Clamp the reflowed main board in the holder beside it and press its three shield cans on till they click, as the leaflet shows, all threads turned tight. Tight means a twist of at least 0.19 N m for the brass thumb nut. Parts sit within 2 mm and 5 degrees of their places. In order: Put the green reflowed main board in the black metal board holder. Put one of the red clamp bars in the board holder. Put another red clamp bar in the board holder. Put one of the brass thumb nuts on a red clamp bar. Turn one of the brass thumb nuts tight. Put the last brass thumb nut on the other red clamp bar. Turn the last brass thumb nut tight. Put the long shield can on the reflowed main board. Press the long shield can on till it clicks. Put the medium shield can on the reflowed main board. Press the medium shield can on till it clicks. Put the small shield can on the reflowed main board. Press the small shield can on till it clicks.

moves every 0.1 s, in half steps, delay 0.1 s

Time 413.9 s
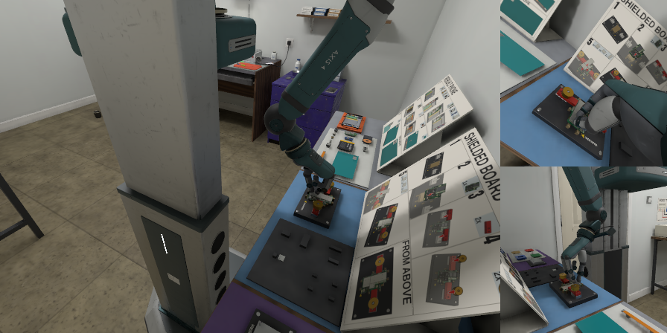C535 R552606379507599510588498453000t515538624i516554626m506544566e556474372

hold
hold
hold
R500500500
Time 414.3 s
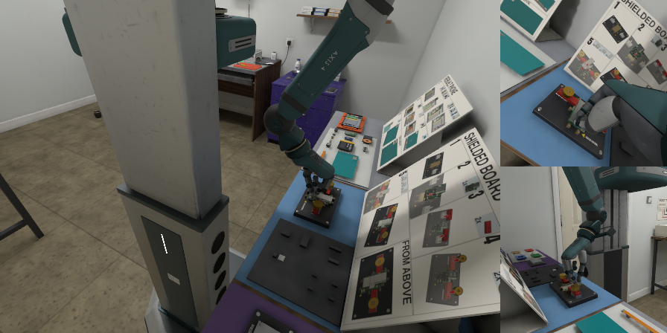C535 R552606379507599510588499453000t515538624i516554626m506544566e556474372

hold
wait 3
R500502500
hold
R499502498
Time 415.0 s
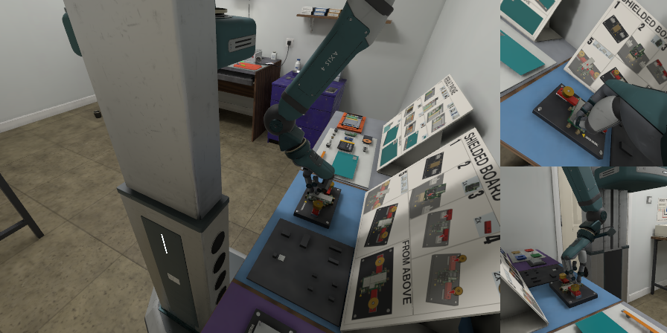C535 R552606379507599510588499453000t515538624i516554626m506544566e556474372

hold
R500502500
hold
hold
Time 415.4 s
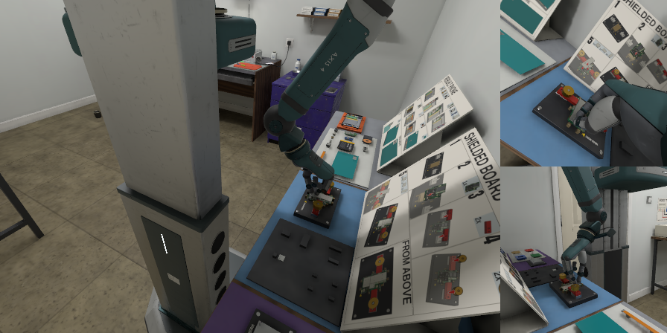C535 R552606379507599510588498453000t515538624i516554626m506544566e556475372

R500500500
hold
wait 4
Rt501506499i501494498
Rt500502499i500499499m500500503
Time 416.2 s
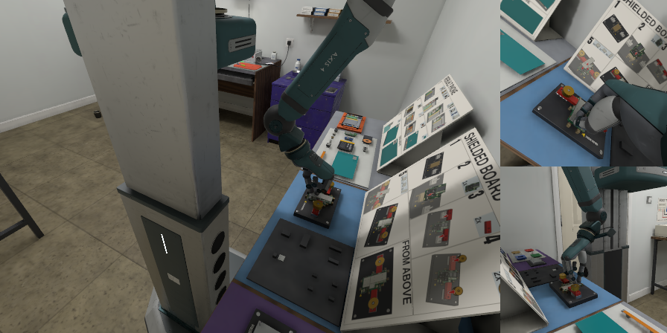C535 R552606379507599510588498453000t515538624i516554626m506544566e556475372

Rt500498500i499504500m500500506
Rt500497500i499506500m500500503
Rt500496501i499506500m500500502
Rt500497500m500500502
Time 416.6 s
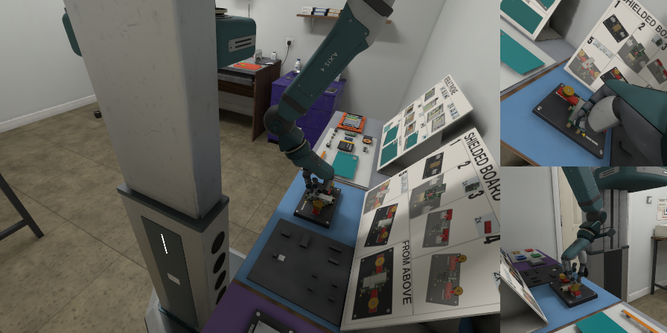C535 R552606379507599510588499453000t515536624i516557626m506544570e556475372

hold
Rm500500502
Ri500499500m500500502
Ri500499500
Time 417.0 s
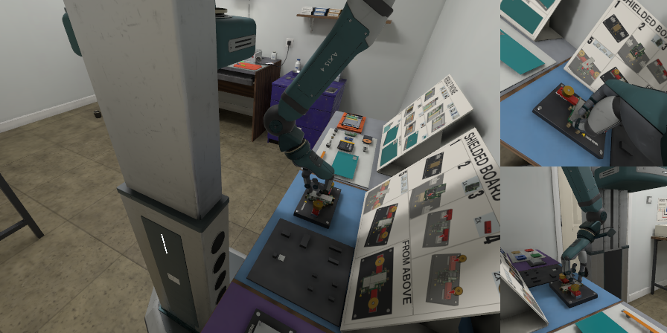C535 R552606379507599510588498453003t515534624i516560626m507544573e556475372

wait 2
R500498500
R500494500
R500494500
R500496503i500501500
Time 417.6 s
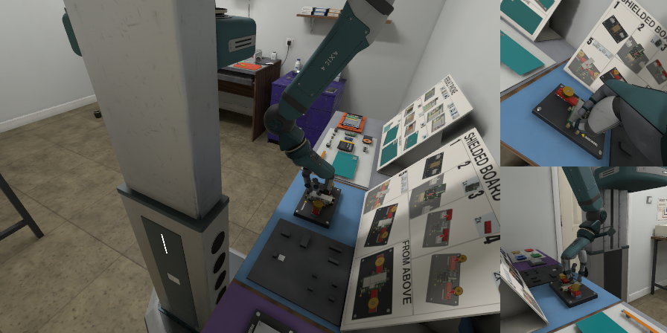C535 R552606379507599510588498453003t515534624i516559625m507544574e556474372

R500496503
R501496502
hold
hold
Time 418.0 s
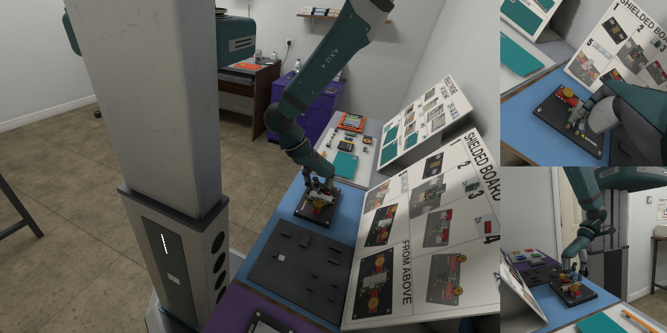C535 R552605379507599510588499453003t515534624i516560625m507544574e556473372

hold
R501500502t500504500i500495500
R501500502500498500500
R502500503t500504500i501495500
Rt500504501i501494500
hold
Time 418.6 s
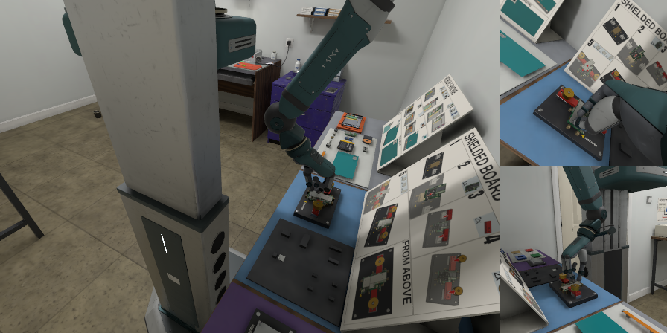C535 R552605380507599510589499454000t515537624i516555626m507544574e556473373

Rt500504500
Rt500504499i500496499
Rt500507497i501492497m500500498
Rt501505498i501494498m500500497
Rm500500497
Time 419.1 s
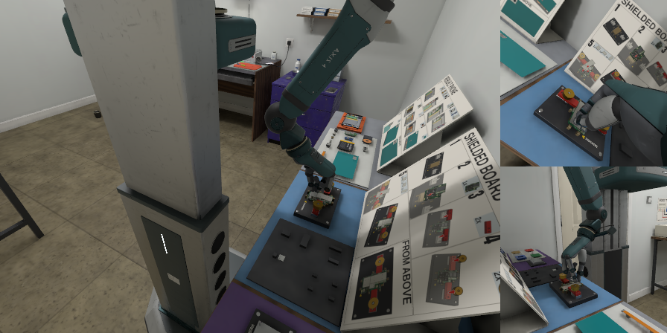C535 R552605380507599510589499454000t515540625i517551625m507544573e556473373

Rt501505499m500500497
R500502500m500500497
hold
R500504500
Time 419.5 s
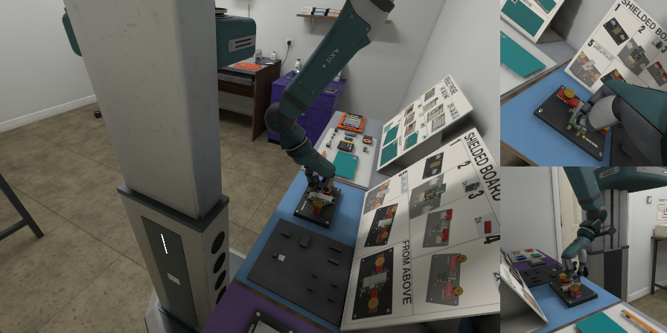C535 R553605380507599510589499454000t515540625i517551625m507544569e556473373

R500504500t500504498i501496499
R500504500
R500504500
hold
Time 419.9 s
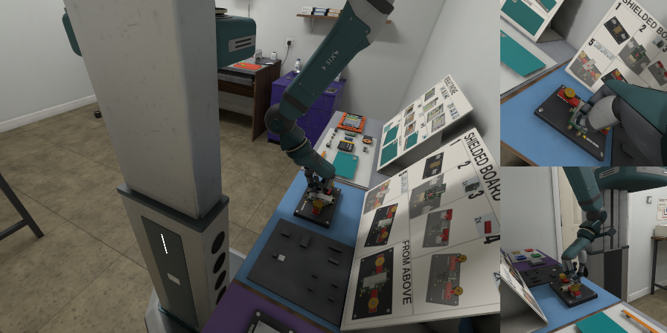C535 R553606380507599510589499454000t515540624i517551626m507544568e556474373

R500502500
R500502500t501506498i501495498
R500504500i501494498m500500498
Rt500505499i500496499
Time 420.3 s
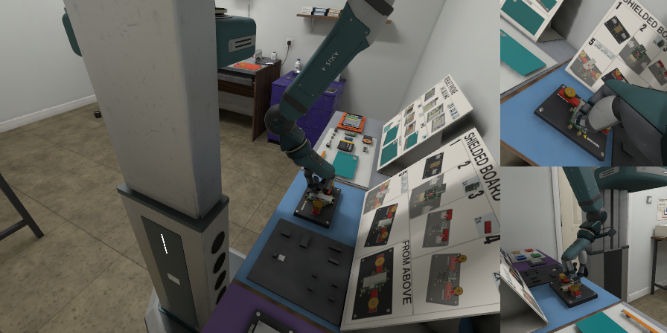C535 R553606380507599510589499454000t515540624i518551625m507544568e556474373

R500504500i500495499m500500499
Rt500506499i500494498
R500506500t501507498i501493497m500500499
Ri501493498
hold
R502508499
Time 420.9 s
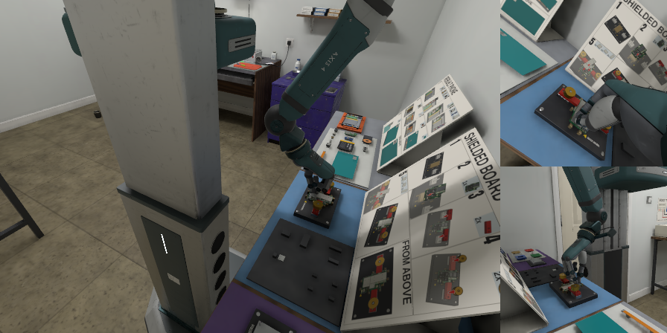C535 R552607380507599510589499454000t515541624i517551626m507544566e556474373

hold
Rm500501499
R503510500
hold
R502512499
hold
R501514502
R502500499
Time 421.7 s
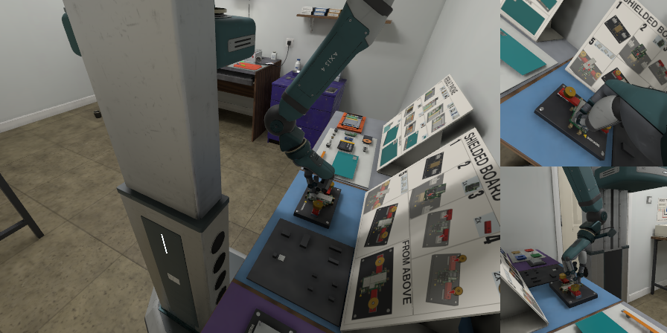C535 R552607380507599510589499454000t515541624i517552626m507545565e556475373

R502500499
hold
hold
hold
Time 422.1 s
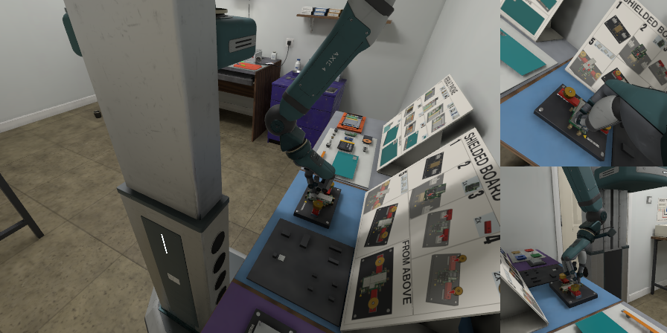C535 R553606380507599510589499454000t515541624i517552626m507545565e556474373

hold
R501498502t501505499i501494498m500500501
R500492500t500501499i500499499m500499504
R498486501t500497500i499504500m500500506
R497482500t500495500i499507500m500500506
